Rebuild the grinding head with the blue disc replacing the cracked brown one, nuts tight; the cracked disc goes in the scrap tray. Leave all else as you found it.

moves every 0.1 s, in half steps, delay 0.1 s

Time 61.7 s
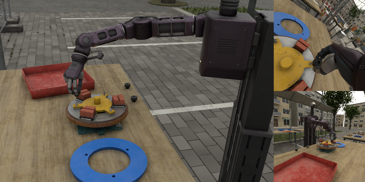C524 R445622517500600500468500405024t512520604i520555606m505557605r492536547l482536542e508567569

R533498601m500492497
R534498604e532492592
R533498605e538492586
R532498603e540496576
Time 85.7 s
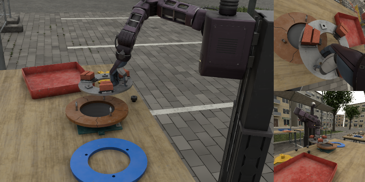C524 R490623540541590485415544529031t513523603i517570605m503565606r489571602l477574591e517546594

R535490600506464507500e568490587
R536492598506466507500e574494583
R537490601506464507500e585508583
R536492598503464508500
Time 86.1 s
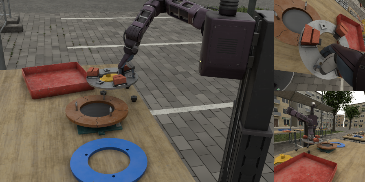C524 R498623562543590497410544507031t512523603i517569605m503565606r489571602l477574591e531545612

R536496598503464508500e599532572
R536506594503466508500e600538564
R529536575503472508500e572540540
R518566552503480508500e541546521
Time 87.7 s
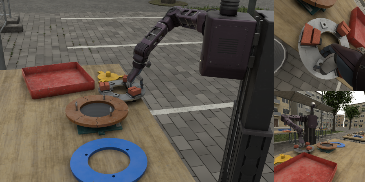C524 R507650589540591512412542479030t512522604i519567605m503562605r489570602l477574591e551565628

R496504498497500501500t500498500i500503500m500503500r500503500l499502500
Rt500497500i500505500m500505500r500505500l499505499
Rt500488499i500511500m500511499r500510500l499508498
Rt501480500i500513501m500513500r500512500l500509496
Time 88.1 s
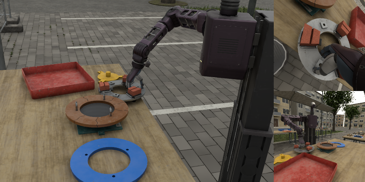C524 R506651589541591510412542478039t512517604i518570605m503566605r489573602l477577591e551565628

Rt501480499i500507500m500509500r500507500l500504498
Rt501491500i500499500r500499500l500499500
Rt501500500r500495500l500497502
R502488496t500499501i500503500m500505500r500501500l500502499
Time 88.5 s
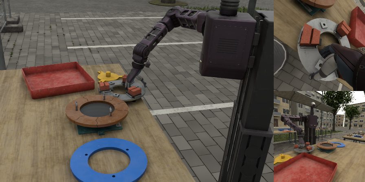C524 R506651589540591510412541478066t513498604i518578605m503576605r489581602l477579590e551565628

R501470498r500503500
R501444498
R502418496
R498406481499500502500
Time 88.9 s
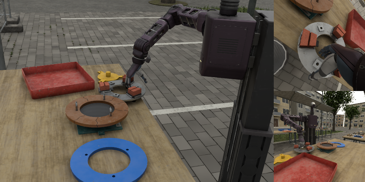C524 R506643589540591510412541478072t512497605i518582605m503581605r489582602l477582589e553562629

R493408457499502506500e502458501
R486432430499506513500
R479462407499508517500
R476488394498508519500
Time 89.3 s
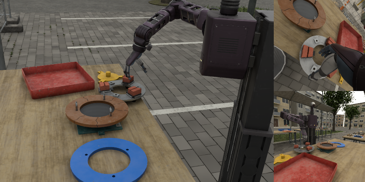C524 R504626579534594508408535481072t512497605i518582605m503581605r489582602l477582589e553555629

R476498390496508518500
R477500388495510520500e420510445
R476500390497510521500e417510435
R478498391497508521500
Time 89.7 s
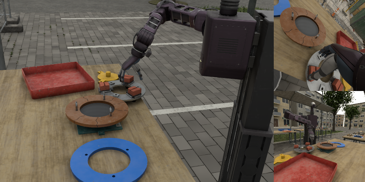C524 R498626556521598505403521486072t512497605i518582605m503581605r489582602l477582589e537556619

R477498388495508520500e423512418
R478500391495510520500e424488399
R478500391497510521500e427468382
R481516403498508519500e440472382
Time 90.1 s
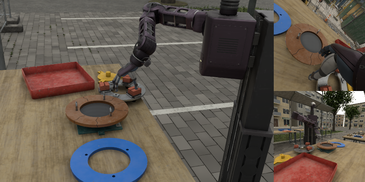C524 R492626533507600501401507492072t512497605i518582605m503581605r489582602l477582589e520557601

R487548428498506514500e459504404
R494568460498502508500e476540443
R499568484498500504500e494564480
R501556498
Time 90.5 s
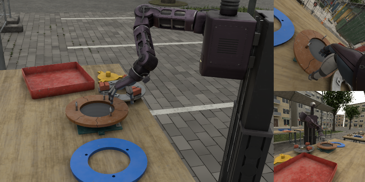C524 R489636519498600500400498495072t512497605i518582605m503581605r489582602l477582589e511558581

R502536501
R503520499
hold
hold
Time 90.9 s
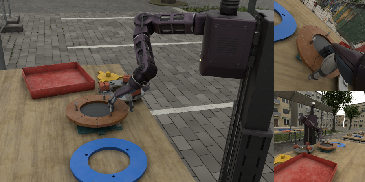C524 R489643520498600500400498495072t512497605i518582605m503581605r489582602l477582589e511566580

hold
Rt500511500i500488500m500488500r500489500l500494503
R501498498500502500500t500512500
Rt500511500i500489500m500488500r500489500l500493503
Rt500499500i500501500r500501500l500490501
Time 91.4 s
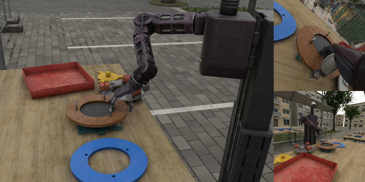C524 R489643520498600500400498496057t512504605i518574606m503573605r489576603l477578591e511566580

R503496499501500503500t501518499i499492500m500497499r500499500l500493501
R504492500500500504500t503537493i499483498m500492498r500496500
R503488497500500504500t505550484i499474496m501488497r500494500
R501484498500500504500t504547485m501486497
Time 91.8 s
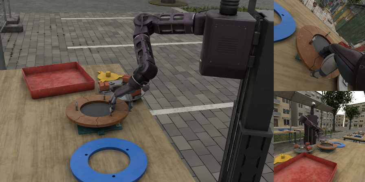C524 R489643520497600500400497496054t513506605i518573606m503572605r489576603l477569592e511566580

R501482498500500504500t504547483i500472494m500483496r500493500l500498500
R501482498i500471494
hold
R503488499
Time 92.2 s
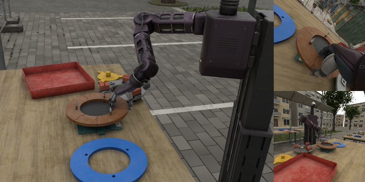C524 R489640520496600500400496495052t513508605i518573606m503572605r489576603l477568592e511565581

R503492499500502504500
R501494498501502507500
hold
hold
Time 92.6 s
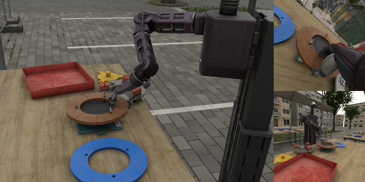C524 R489639520495600500400495496052t513507605i518573606m503572605r489576603l477568592e511565581

R503496499500500504500
hold
hold
R501494498
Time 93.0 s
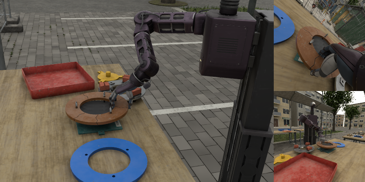C524 R489639520495600500400495496052t513508605i518573606m503572605r489576603l477568592e511565581

R502490496
R503488497
R503490497e497488497
R502490501e498486499
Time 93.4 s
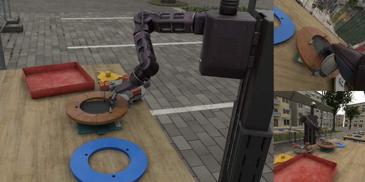C524 R489639520495600500400495496052t513508605i518573606m503572605r489576603l477568592e511564581

R500490500e499490502
R498490499e500496504
R502490496
R503490497
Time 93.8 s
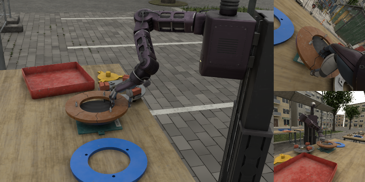C524 R489637520495600500400495496052t513507605i518573606m503572605r489576603l477568592e511562581

R505490498
R502490501
R500488500
R499488497
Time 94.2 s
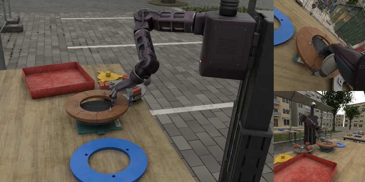C524 R489636520495600500400495496052t513508605i518573606m503572606r489576603l477568592e511562581

R499486497
R501482498
R503476499
R505468498e498456490
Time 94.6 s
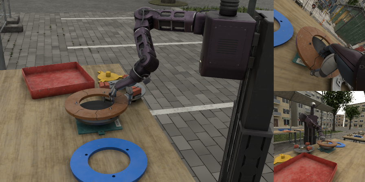C524 R489634520495600500400495496052t513507605i518573606m503572606r489576603l477568592e511560581

R503460497e498442490
R503456499e502452496
R501456498
R501462498
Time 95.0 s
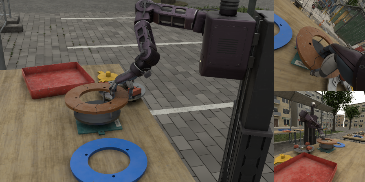C524 R489627520495600500400495496052t513507605i518573606m503572605r489576603l477568592e511551580

R501472498
hold
R503494497
hold
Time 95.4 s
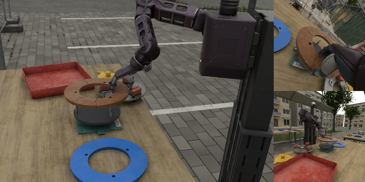C524 R489622520495600500400495496052t513507605i518573606m503572606r489576603l477568592e512548581

hold
B501498500
B504493500
B510485500
B515476500
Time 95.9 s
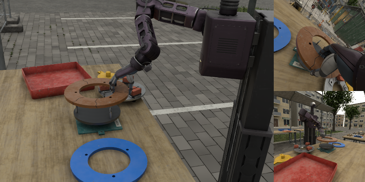C524 R489622520495600500400495496052t513507605i518573606m503572606r489576603l477568592e511548582

Rt503547483r501493499 B520468500
B525461500
B529456500
B531451500
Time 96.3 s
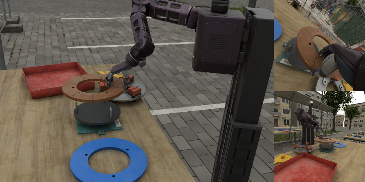C524 R483622534494600500400494496052t513507605i518573606m503572606r490576602l477568592e505548596

B534446500
B537443500
Rt503547483r500492500 B538442500
B538441500
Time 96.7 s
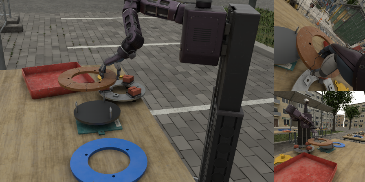C524 R472622559494600500400494496052t513507605i518573606m503572606r490575602l477568592e494548620

B538440500
B537443500
B535445500
B533449500
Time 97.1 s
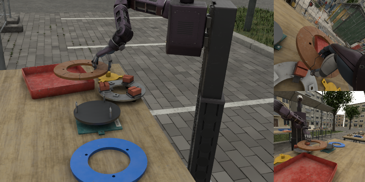C524 R460622586495600500400495496052t513507605i518573606m503572606r490575602l477568592e482548647

B529454500
B526460500
B521466500
B517474500
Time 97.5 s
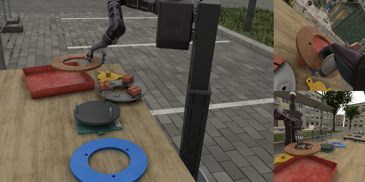C524 R451622608495600500400495496052t513507605i518573606m503572606r490575602l477568592e473548669

B512482500
B507490500
hold
hold
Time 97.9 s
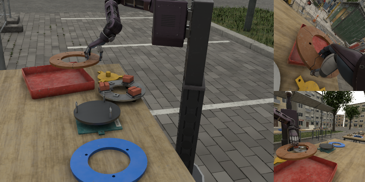C524 R446622617495600500400495496052t513507605i518573606m503572606r490575602l477568592e468548678

hold
hold
hold
hold
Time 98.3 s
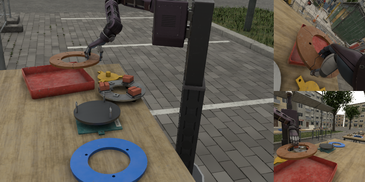C524 R447622617495600500400495496052t513507605i518573606m503572606r490575602l477568592e469548678

hold
hold
R486496498
R466500497
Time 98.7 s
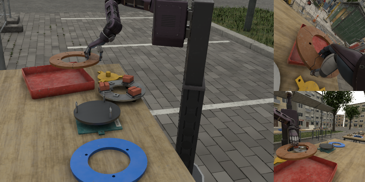C524 R447622617495600500400495496052t513507605i518573606m503572606r490575602l477568592e469548678

R441502499
R422504497e497504492
R409508497e494522489
R409518497e493540490
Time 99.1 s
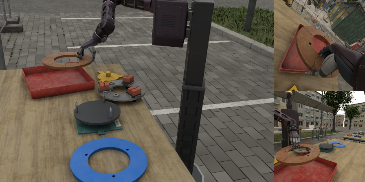C524 R435623617495600500400495496052t512507605i518573606m503572606r490575602l477568592e468549678

R432542499e492556488
R459558499
R484554497e500568496
R497538497
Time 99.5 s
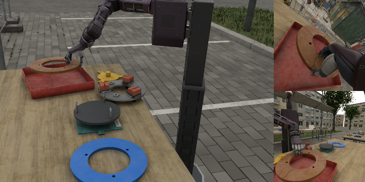C524 R420632617495600500400495496052t512508605i518573606m503572606r490575602l477568592e467558675

R503518499
hold
R502496496r499493500
hold
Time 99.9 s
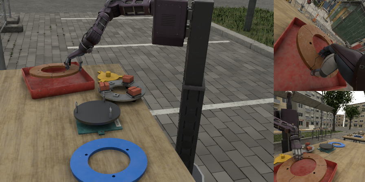C524 R419638617495600500400495496052t511508604i518573606m503572606r490573602l477568592e467565675

R501498498
R503510499
R503526499
R501544498
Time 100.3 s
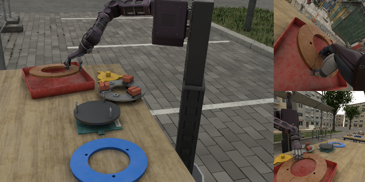C524 R419639617495600500400495496052t512508604i518573606m503572606r490573602l477568592e467566675

R501554498
R503550499
R503536499
R503522499e503526497
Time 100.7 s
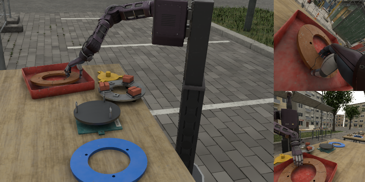C524 R419650617495600500400495496052t512508604i518573606m503572606r489573602l477568592e468575673

R503516497e505528503
R501508498e504518502
Rt506547483r499493501e502506501
hold
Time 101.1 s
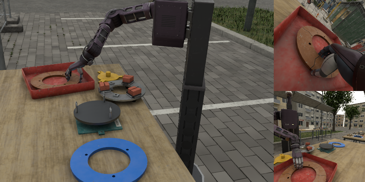C524 R419654617493600501400493496052t511507605i518573606m503572606r489573601l477568592e469579673

hold
R503500499497500497500t503537491i500478497m500487497r499495501
Rt501513499i500493500m500496499r500498500
Rt500499500i500501500m500501500r500501500l500501500
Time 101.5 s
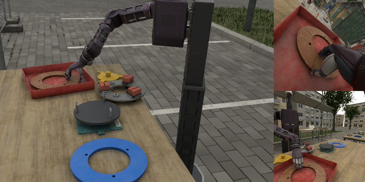C524 R419654617494600501400494496053t512507605i518573606m503572606r489572601l477568592e469579673

Rt500497499i500503500m500503500r500504500l500504500
Rt500496499i500505500m500505500r500506501l500506500
Rt500485498i500515498m500515499r500514501l500510498
Rt500489500i500512499m500511500l500508498
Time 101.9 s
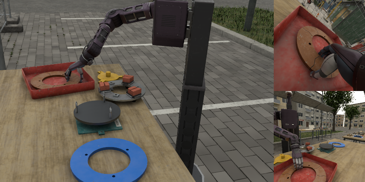C524 R419654617494600500400494496061t512503604i518578606m503576606r489577601l477573592e469579673

Rt500495500i500505499m500504499r500506500l500507497
R501496498i500495501m500497500r500498500
R501480498t501503501i500494501
R503458499m500498500l499503499
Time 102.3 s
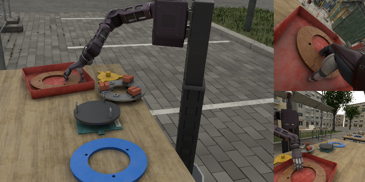C524 R419654617494600500400494496076t512495604i518584605m503583605r489584602l478579590e469579673

R503430499
R501408498t500501500
R502396496e494430517
R503402497e496428514
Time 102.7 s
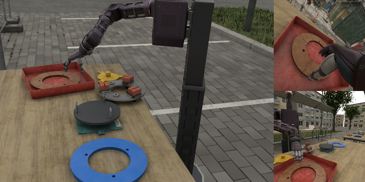C524 R419638617494600500400494496073t513497605i518582606m503582605r489583602l477582589e468571677

R503422497
R501448498
R500474500
R501492498
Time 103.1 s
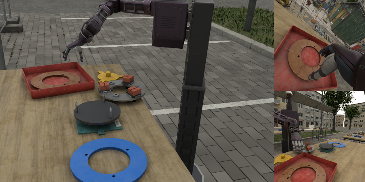C524 R419623617494600500400494496073t513497604i518582606m503582605r489583602l477582589e468560679

hold
hold
hold
B498503500
B495508500
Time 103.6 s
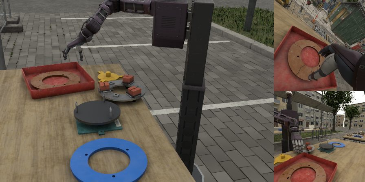C524 R419623617494600500400494496073t513497604i518582606m503582605r489583602l477582589e468559679

B491514500
B487519500
B483524500
B480529500
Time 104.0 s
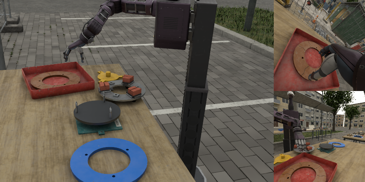C524 R422623610494600500400494496073t513497604i518582606m503582605r489583602l477582589e470559673

B477534500
B474539500
B471543500
B468546500
